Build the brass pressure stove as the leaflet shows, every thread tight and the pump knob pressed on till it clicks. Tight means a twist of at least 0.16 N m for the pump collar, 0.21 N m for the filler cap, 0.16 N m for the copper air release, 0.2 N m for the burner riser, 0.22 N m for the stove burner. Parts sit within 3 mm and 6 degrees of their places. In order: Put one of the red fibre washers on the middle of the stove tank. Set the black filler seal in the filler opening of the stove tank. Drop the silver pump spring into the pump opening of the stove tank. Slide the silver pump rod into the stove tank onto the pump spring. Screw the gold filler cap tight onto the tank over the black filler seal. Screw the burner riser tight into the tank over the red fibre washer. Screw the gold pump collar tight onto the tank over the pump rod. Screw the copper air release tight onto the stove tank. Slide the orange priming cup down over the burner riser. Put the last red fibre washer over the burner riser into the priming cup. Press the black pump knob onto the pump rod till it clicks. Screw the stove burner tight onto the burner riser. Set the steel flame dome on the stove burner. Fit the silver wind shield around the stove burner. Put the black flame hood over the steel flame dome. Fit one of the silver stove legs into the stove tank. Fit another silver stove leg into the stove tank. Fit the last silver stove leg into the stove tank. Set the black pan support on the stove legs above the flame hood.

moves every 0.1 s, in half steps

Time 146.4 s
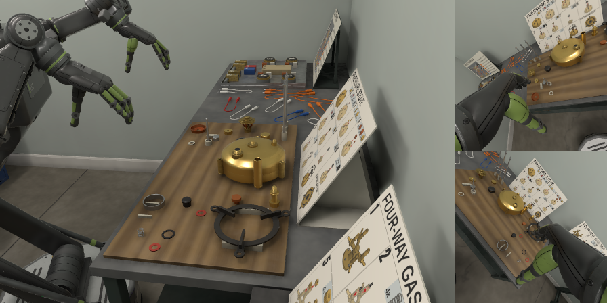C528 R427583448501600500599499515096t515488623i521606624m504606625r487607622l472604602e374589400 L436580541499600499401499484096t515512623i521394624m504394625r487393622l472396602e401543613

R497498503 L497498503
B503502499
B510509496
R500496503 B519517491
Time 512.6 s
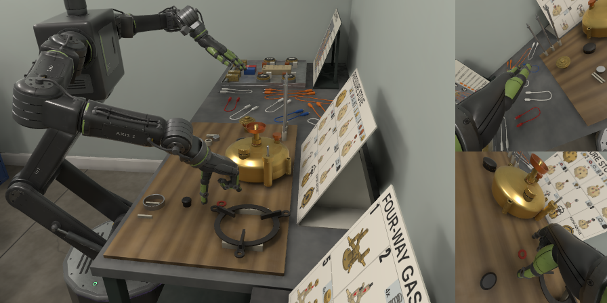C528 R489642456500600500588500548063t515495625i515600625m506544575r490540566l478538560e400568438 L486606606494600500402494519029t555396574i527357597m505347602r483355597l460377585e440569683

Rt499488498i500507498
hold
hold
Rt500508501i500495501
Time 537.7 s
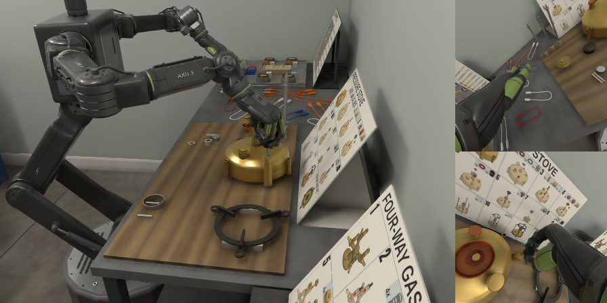C528 R520616475500600499593499463014t515532624i524561625m506560625r490543556l478542551e429568449 L486606606494600500402494519029t555396574i527357597m505347602r483355597l460377585e440569683

R499508501
R497508503
R497508500
R497506500
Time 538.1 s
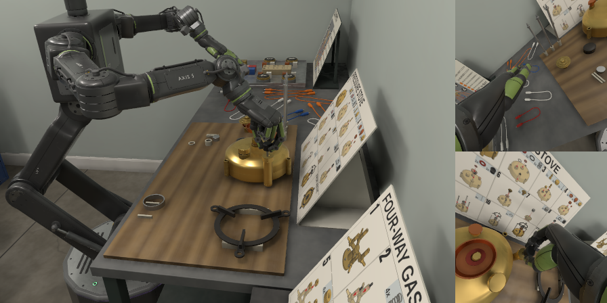C528 R520618475500600499593499463013t514532624i523561625m505560625r490543556l478542551e429569449 L486606606494600500402494519029t555396574i527357597m505347602r483355597l460377585e440569683

R497508500
R496508502
hold
hold
R499498501500500500500
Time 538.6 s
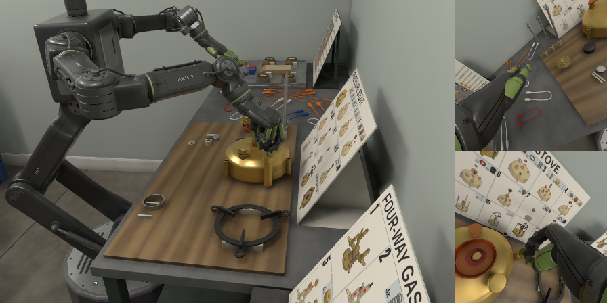C528 R520619475501600499593499463013t514532624i523561625m505560625r490543556l478542551e428569449 L486606606494600500402494519029t555396574i527357597m505347602r483355597l460377585e440569683

hold
hold
hold
hold
R499496501500500500500
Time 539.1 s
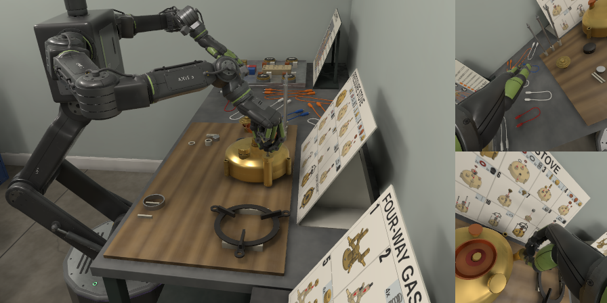C528 R521619475501600499593499463013t514532624i523561625m505560625r490543556l478542551e428569449 L486606606494600500402494519029t555396574i527357597m505347602r483355597l460377585e440569683

hold
hold
hold
R496498502t503517494i498489496m500492496
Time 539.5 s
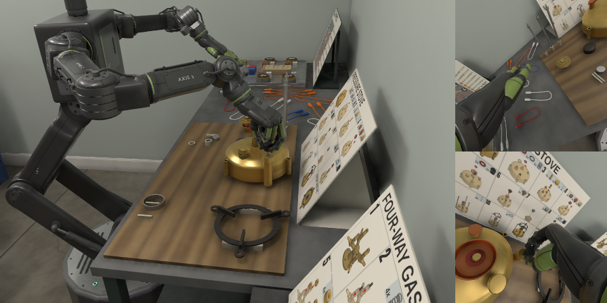C528 R521618475501600499593498463013t514532624i523561625m505560625r490543556l478542551e428569449 L486606606494600500402494519029t555396574i527357597m505347602r483355597l460377585e440569683

R496502502t501506499i499496499m500497499
R496506499t500499500i500501500m500501500
R496506499t500497500i500503500m500503500
R496506499500500503500t500496500i500505500m500505500
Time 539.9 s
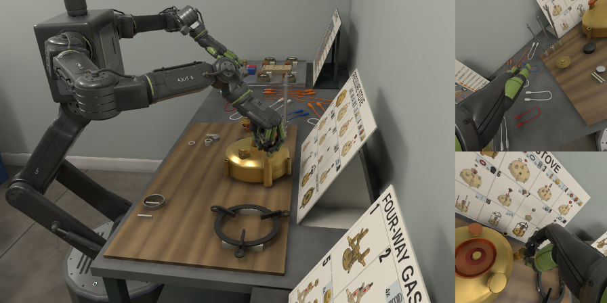C528 R520619475502600499593498463018t514530624i524563626m505562625r490543556l478542551e428569449 L486606606494600500402495519029t555396574i527357597m505347602r483355597l460377585e440569683

R497502500t500489500i500512500m500513500r500498503l501498502
Rt500492500m501511500r500499503l500499503
Rt501495500i500506500m501506500r500498506l501498505
Ri500500499l500499503
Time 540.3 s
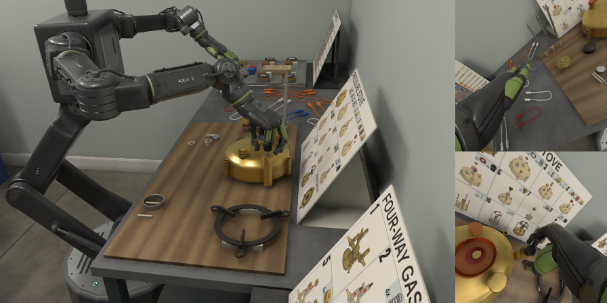C528 R520620475500600500593499464038t515521624i524574626m506573625r490541561l478540555e428570449 L486606606494600500402494519029t555396574i527357597m505347602r483355597l460377585e440569683

R499496501i500499500r500500502
R499494501i500499500r500500502l500500502
R499480501r500500502
R499464504
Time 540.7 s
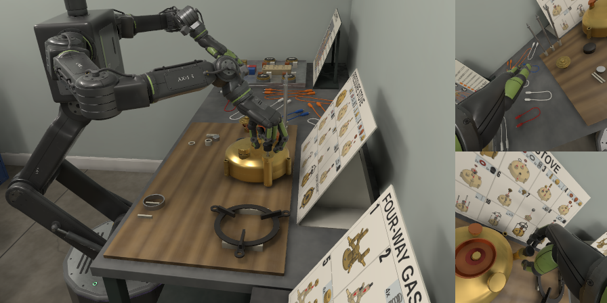C528 R520617475500600499593499463037t515521624i524573625m506573625r490541564l478539558e428569449 L486606606494600500402494519029t555396574i527357597m505347602r483355597l460377585e440569683

R497452521500488500500r500500502l501500502
R494448546500474500500
R490458574500458500500
R490470595500444500500r500499501
